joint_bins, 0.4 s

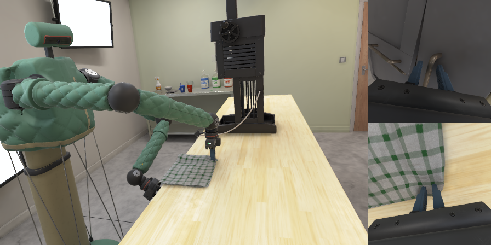R joints 88 9 -115 71 -84 65 -116, 874 93 957, 0 0 -100, 4 100 0, 14. L joints 55 22 -111 104 -8 -82 19, 645 -58 787, 82 -3 -58, 58 -2 82, 34. Torso joints 861. Camera 1092 -1110 1499, -28 93 -26, 96 26 -10

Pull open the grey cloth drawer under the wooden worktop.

128 128 128 128 128 128 128 32 128 128 128 128 128 129 128 0 128
